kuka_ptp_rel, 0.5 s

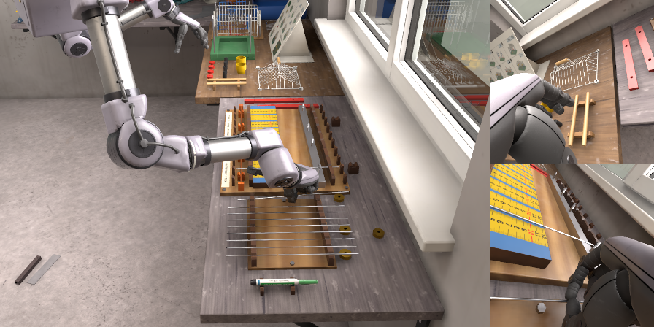R joints -10 29 89 62 -40 -46, 427 -377 7, 16 10 -98, 87 45 19, 0, tips 15 40 109, 21 51 110, 5 44 74, -11 40 66, -27 38 60. L joints 1 27 112 23 -75 10, 487 386 190, 0 0 -100, -100 0 0, 96, tips 15 12 123, 26 -105 124, 5 -106 125, -16 -106 122, -40 -102 103. Torso joints 571. Base. Camera -185 -1173 743, 42 73 -53, 86 -50 -1

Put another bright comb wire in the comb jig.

R: PTP_REL {A1 -3.30, A2 4.96, A3 12.75, A4 -6.36, A5 -4.29, A6 14.65}
R: SET_thumb({thumb_x 1.0, thumb_y 1.9, thumb_z -1.9})
R: SET_index({index_x 0.6, index_y -4.3, index_z -2.4})
R: SET_middle({middle_x 0.0, middle_y 0.0, middle_z -4.1})
R: SET_ring({ring_x 0.1, ring_y 0.0, ring_z -3.1})
R: SET_little({little_x 0.0, little_y 0.0, little_z -3.4})
L: PTP_REL {A1 0.06, A2 0.09, A3 -0.05, A4 0.07, A5 0.01, A6 0.00}
